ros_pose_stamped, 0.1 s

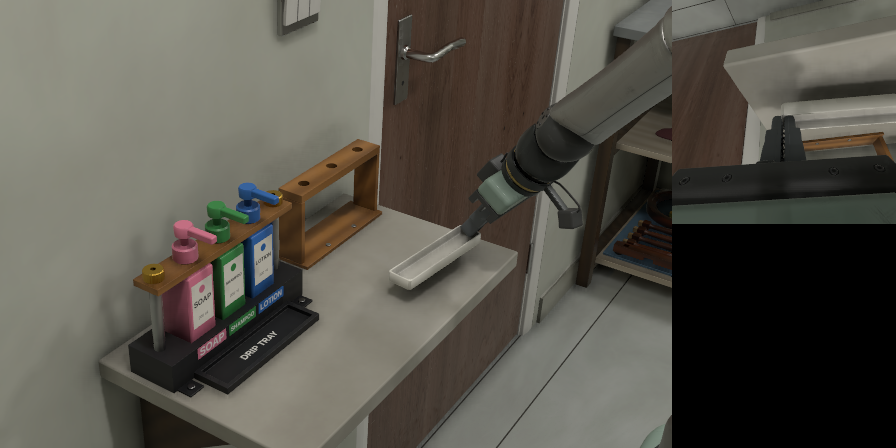R 462 -181 48, 55 -7 -83, 12 99 0, 2. Camera -46 937 742, 48 -72 -50, -83 -56 2
pose: {position: {x: 0.4618, y: -0.1812, z: 0.0479}, orientation: {x: 0.055, y: 0.956, z: -0.018, w: 0.287}}
gripper: {position: 0.0015}

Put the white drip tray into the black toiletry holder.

pose: {position: {x: 0.4775, y: -0.1415, z: 0.0519}, orientation: {x: 0.047, y: 0.956, z: -0.015, w: 0.288}}
gripper: {position: 0.0000}
